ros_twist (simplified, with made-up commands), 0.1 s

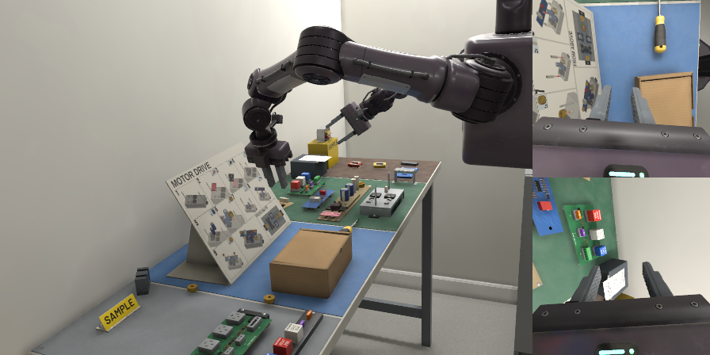R 696 -412 215, 81 11 -57, 57 7 82, 60. L 588 152 209, 0 -34 -94, -100 1 0, 28. Base. Camera -146 1264 616, 55 -79 -28, -83 -55 -8

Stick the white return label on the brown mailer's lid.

right_twist: {linear: {x: 0.002, y: -0.004, z: -0.002}, angular: {x: 0.00, y: 0.00, z: 0.00}}
right_gripper: {position: 0.060}
left_twist: {linear: {x: 0.002, y: -0.004, z: 0.000}, angular: {x: 0.00, y: 0.00, z: 0.00}}
left_gripper: {position: 0.028}
cmd_vel: {linear: {x: 0.174, y: -0.175}, angular: {z: -0.14}}
